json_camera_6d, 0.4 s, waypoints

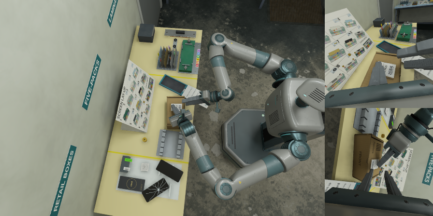R 146 -35 1291, -84 16 51, -54 -30 -79, 41. L 70 -7 1329, -27 -49 83, 93 -36 9, 0. Base. Camera 1360, -7 -34 -94
{"right": {"position": [0.146, -0.035, 1.291], "rotation": [-0.024, 0.942, -0.336, -0.537, -0.295, -0.790], "gripper": 0.041}, "left": {"position": [0.070, -0.007, 1.329], "rotation": [-0.255, -0.795, -0.550, 0.929, -0.359, 0.088], "gripper": 0.000}, "base": [0.000, 0.000, 0.000]}

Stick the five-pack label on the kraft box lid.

{"right": {"position": [0.150, -0.099, 1.232], "rotation": [-0.023, 0.943, -0.333, -0.545, -0.291, -0.787], "gripper": 0.051}, "left": {"position": [0.092, -0.006, 1.333], "rotation": [-0.260, -0.801, -0.540, 0.929, -0.360, 0.085], "gripper": 0.000}, "base": [0.000, 0.000, 0.000]}
